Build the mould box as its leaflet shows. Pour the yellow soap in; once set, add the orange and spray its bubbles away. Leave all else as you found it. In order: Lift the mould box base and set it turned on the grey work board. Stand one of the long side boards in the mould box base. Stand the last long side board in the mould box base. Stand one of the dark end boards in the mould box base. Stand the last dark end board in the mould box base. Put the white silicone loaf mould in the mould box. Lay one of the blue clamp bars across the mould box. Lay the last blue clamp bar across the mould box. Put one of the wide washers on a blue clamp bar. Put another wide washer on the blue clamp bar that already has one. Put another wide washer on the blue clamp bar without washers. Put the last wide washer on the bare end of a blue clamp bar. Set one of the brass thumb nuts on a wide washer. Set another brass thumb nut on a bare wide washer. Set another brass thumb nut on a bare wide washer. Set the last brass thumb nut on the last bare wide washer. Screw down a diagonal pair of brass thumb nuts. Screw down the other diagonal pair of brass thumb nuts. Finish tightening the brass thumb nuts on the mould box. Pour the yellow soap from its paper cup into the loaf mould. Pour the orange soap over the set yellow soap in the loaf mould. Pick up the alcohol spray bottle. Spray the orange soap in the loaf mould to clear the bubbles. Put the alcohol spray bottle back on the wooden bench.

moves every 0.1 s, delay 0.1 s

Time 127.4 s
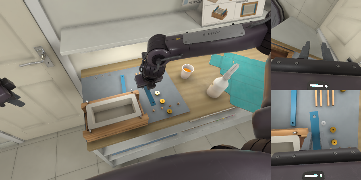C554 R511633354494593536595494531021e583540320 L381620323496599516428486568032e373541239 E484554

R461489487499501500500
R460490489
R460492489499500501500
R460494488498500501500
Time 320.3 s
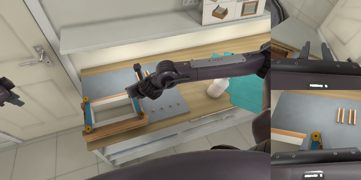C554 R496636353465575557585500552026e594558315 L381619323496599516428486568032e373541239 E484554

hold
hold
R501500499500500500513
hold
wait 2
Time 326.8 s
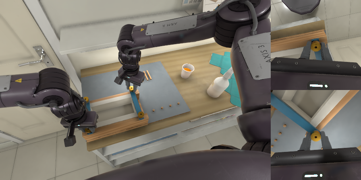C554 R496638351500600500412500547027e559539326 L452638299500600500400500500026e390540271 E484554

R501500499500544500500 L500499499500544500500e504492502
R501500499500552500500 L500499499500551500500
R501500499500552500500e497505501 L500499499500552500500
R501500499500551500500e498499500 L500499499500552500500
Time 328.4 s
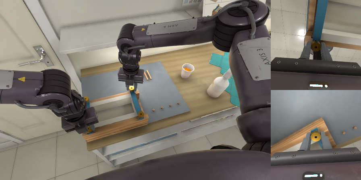C554 R496638352500600500597500476027e560542326 L452638299500600500597500524026e397526273 E484554

R501500499500552500500 L500500499500552500500
R501500499500551500500e497499500 L500500499500552500500
R501500499499552500500 L500500499500552500500e498502500
R501500499500552500500e497499500 L500500499500551500500
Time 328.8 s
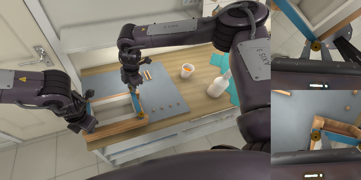C554 R496638352500600500551500414027e561542326 L452638299500600500585500448026e399523273 E484554

R501500499500552500500e497500500 L500500499500551500500e500501501
R501500499499551500500e497500500 L500500499500552500500e498504501
R501500499499551500500e498500500 L500500499500552500500
R501500499500552500500e497500500 L500500499500551500500e499502500
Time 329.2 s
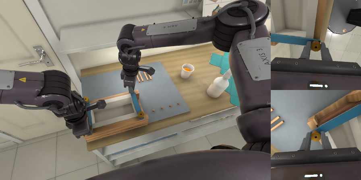C554 R496638352500600500475500403027e560542326 L452638299500600500523500403026e398525273 E484554

R501500499500552500500e498502501 L500500499500551500500e497503500
R501500499499551500500 L500500499500552500500
R501500499500551500500e502509501 L500500499500551500500
R501500499500548500500 L500500499500548500500
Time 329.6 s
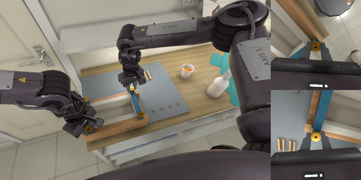C554 R496638352500600500414500450027e561543326 L452638299500600500448500415026e398524273 E484554

R500500499500545500511e502518501 L500500499500545500512e511488502
R501500499500532500500e503522501 L500500499500532500500e515486503
R501500499500514500500 L500500499500514500500
R501500499500503500500
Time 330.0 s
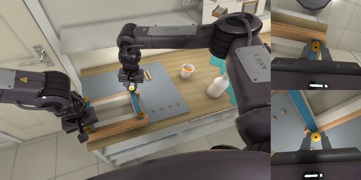C554 R496638352500600500401500511027e562550327 L452638299500600500407500462030e402519274 E484554

hold
hold
hold
hold
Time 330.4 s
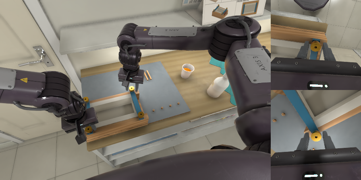C554 R496638351500600500401500514038e563551327 L452638299500600500406500465038e403518273 E484554

hold
R500499498
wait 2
R500499499500496500500 L500499499500496500500
R499499499500477500500e492482500 L500499499500477500500
R500499499500457500500e492473499 L500500499500457500500
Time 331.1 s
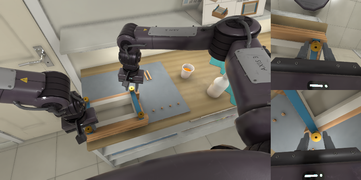C554 R496638351500600500401500511038e563551327 L452638299500600500407500463038e403518273 E484554

R501498499500448500500 L500500498500449500500
R500499498500447500500e494488499 L500499499500447500500e486521500
R500499499500447500500 L501499499500447500500
R501499500500446500500 L500500499500447500500
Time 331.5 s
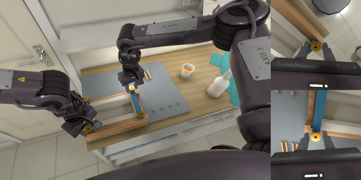C554 R496638351500600500418500442038e560541326 L452638299500600500455500411038e398524273 E484554

R501500499500446500500 L500500499500447501500
R500499498500447500500 L501499499500446500500
R501499498500447500500 L501499499500446500500
R501499499500446500500e492488498 L500499498500447500500e497509500
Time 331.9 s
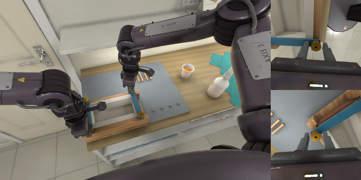C554 R496638351500600500486500401038e558537325 L452638299500600500534500406038e394531272 E484554

R500499499500446500500 L500500499500447500500
R500499499500447501500 L500499499500447500500
R501500499500447500500e496496499 L500500499500447500500
R501499499500446500500e496499500 L501499499500447500500e500505500
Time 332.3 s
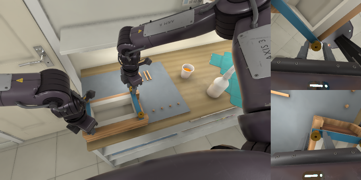C554 R496638351500600499563500422038e556532324 L452638299501600500592499461038e392535272 E484554

R500499499500446500500e498502500 L501499499500446500500e501501501
R501499499500447501500e498501500 L501499499500446500500
R501499499500447501500e499500500 L501499499500447500500
R500499499501446500500e499503501 L500499499500447501500
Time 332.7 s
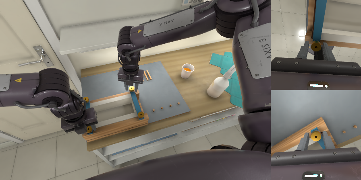C554 R496638351500600499600500493038e556531324 L452638299501600500592499540038e391537271 E484554

R500499499501446500500 L500500499500447500500
R501499499500447500500e498503501 L501500499500447500500
R501499499500447500500 L501499499500446500500
R501500499500446500500e498502501 L500499499500446500500e499506499
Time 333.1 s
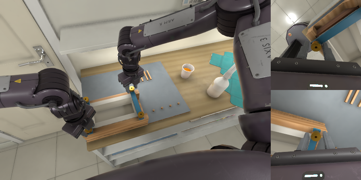C554 R496638351500600500573500568038e556531324 L452638299500600500534500594038e390541271 E484554

R500499499500446500500e499504501 L500500499500447500500e501501501
R501499499500447500500 L501500499499447500500e502498502
R501499499500447500500e498501500 L501499499500447500500e503494502
R500499499500446500500e499504501 L500499499500447500500
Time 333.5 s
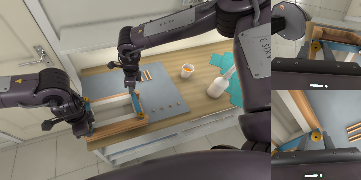C554 R496638351500600500500500600038e555530324 L452638299500600500454500589038e390542271 E484554

R501500499500446500500e499503501 L501499499500446500500
R500499499500446500500 L501499499500446500500
R500499498500447500500 L500499499500447500500e499507500
R500499499500450500500 L500500499500450500500
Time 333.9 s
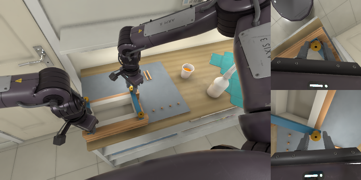C554 R496638351500600500426500568038e555530324 L452638299500600500404500527038e389543271 E484554

R501499499500469500500 L500500498500469500500
hold
R501499499500499500500 L501499499500499500500
R501499499500500500463 L502499499500500500462
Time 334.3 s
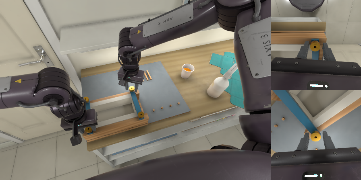C554 R496638351500600500403500526038e553527323 L452638299500600500402500480038e389545271 E484554

hold
hold
L500500499
hold
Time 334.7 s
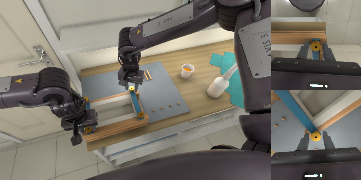C554 R496638351500600500403500526038e553527323 L452638299500600500402500480037e389545271 E484554

hold
hold
hold
R501500499500522500500 L500499499500523500500
R501500499500545500500 L500500499500546500500e503491502
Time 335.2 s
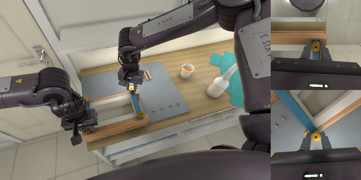C554 R496638351500600500403500526027e553527323 L452638299500600500402500480025e389545271 E484554

R501500499500552500500 L500500499500553500500
R501500499500552500500 L500500499500553500500
R501500499500552500500 L500500499500553500500
R501500499500552500500 L500500499500553500500e502490501
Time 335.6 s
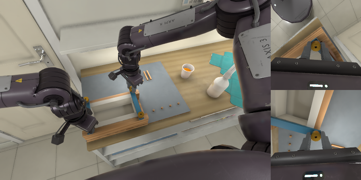C554 R496638351500600500446500584027e556532325 L452638299500600500414500552025e390542271 E484554

R501500499500553500500 L500500499500553500500
R501500499500553500500 L500500499500554500500
R501500499500552500500 L500500499500554500500e502492501
R501500498500552500500 L500500499500553500500
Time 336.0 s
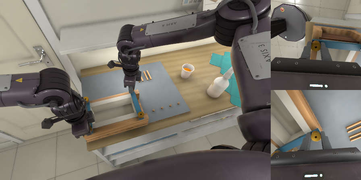C554 R496638351500600500523500597027e559539326 L452638299500600500479500598025e391538272 E484554

R501500498500553500500e499508501 L500500499500553500500e503490501
R501500498500553500500e498500500 L500500499500554500500
R501500498500552500500 L500500499500553500500
R501500498500552500500e496503501 L500500499500553500500
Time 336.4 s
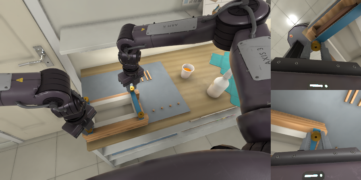C554 R496638352500600500586500551027e560541326 L452638299500600500557500582025e393534272 E484554

R501500498499552500500e495502501 L500500499500553500500
R501500498499552500500e496499500 L500500499500554500500
R500500498500553500500 L500500499500554500500
R500500498500552500500e496500500 L500500499500553500500e506490501
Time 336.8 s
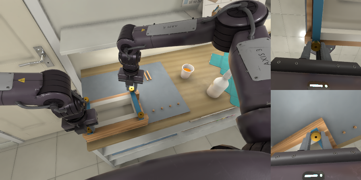C554 R496638352500600500597500474027e560542326 L452638299500600500599500515025e395530273 E484554

R500500498499552500500 L500500499500553500500
R500500498500552500500e497500500 L500500499500553500500
R500500498500553500500e497499500 L500500499500553500500
R500500498500553500500e497501501 L500500499500554500500e501499502
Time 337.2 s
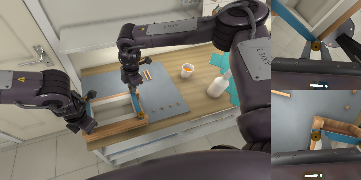C554 R496638352500600500549500413027e560542326 L452638299500600500579500438025e397525273 E484554

R500500498500552500500e497503501 L500500499500554500500
R500500498500552500500e497501500 L500500499500553500500e503498502
R500500499500552500500e497501500 L500500499500553500500e499503500
R500500499500552500500e498502500 L500500499500553500500
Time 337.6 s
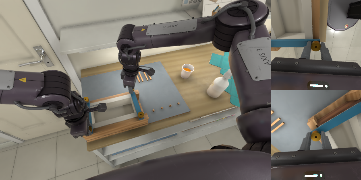C554 R496638351500600500471500404027e560542326 L452638299500600500509500400025e398524273 E484554

R500500499500553500500e499501500 L500500499500553500500
R500500499500553500500 L500500499500554500500
R500500499500552500500e500510501 L500500499500554500500
R500500499500549500511 L500500499500549500513
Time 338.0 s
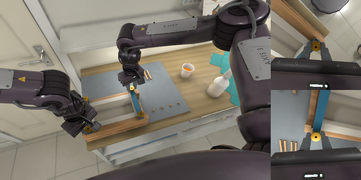C554 R496637351500600500411500455027e561543326 L452638299500600500433500425025e400521273 E484554

R500500499500531500500 L500500499500530500500
L500500499500511500500
hold
hold
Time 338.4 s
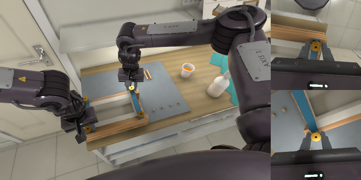C554 R496637351500600500400500500027e561545326 L452637299500600500407500465038e402518273 E484554

hold
hold
hold
R501499499500478500500 L500499499500477500500
R500499499500455500500 L500499499500454500500
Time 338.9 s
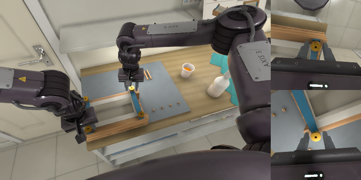C554 R496637351500600500400500500038e561545326 L452637299500600500407500464038e402518273 E484554

R499499499500448501500e495488499 L500500499500447500500
R500499499500448501500 L500500499500447500500
R501499499500447500500 L500499499500447500500
R500500498500447500500 L501499499500447500500e496510501
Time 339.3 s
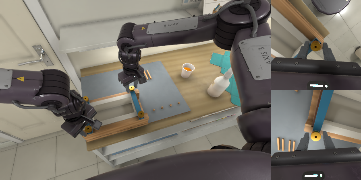C554 R496637351500600500426499433038e561540326 L452637299500600500456500410038e398523273 E484554

R500499499500448500500 L501500499500447501500
R501499499500448500500e491487498 L500500499500447501500
R501499499501447500500 L500499499500446500500
R500499499500447500500 L500499498500446500500
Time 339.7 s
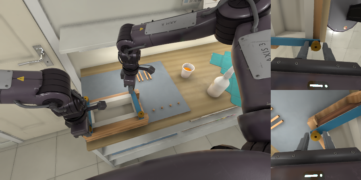C554 R496637351500600499497499400038e558535325 L452637299500600499535500406038e396528273 E484554

R500499498500447500500 L500499499500447500500e497510500
R500499499500447501500e495493498 L501500499501447500500
R501499499500448501500e498500500 L501500499501447500500
R501499499500448500500e498502501 L501499499500447500500
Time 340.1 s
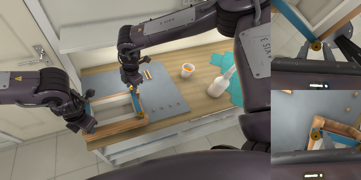C554 R496637351500600499571499429038e556531324 L452637299500600500592500461038e393532272 E484554

R501500499500447500500e498503501 L501499499499446500500
R500500499500447500500e498501500 L500500499499446500500
R501499499500448500500e498501500 L500499499500447501500
R500498499500448500500 L500499499500447501500
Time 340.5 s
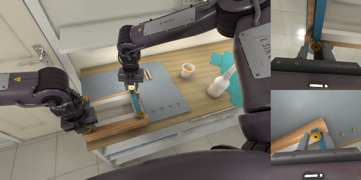C554 R496637351500600499600500502038e556531324 L452637299501600499591499541038e391536271 E484554

R500499499500447501500e498500500 L501499499500447500500
R500499499500447501500e501504501 L500500499500447500500e498507500
R502500499500447500500e499502501 L501500499500446500500
R501499499500447500500e498502501 L501499499500446500500
